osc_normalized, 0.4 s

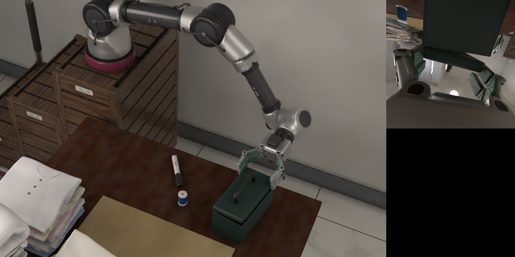R 950 -402 123, -16 -97 -17, 98 -18 11, 99. Camera 1234 -1533 1419, -29 66 -70, 90 43 3

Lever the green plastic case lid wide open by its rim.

[0.001, -0.004, 0.003, 0.004, -0.016, -0.011, -0.62]
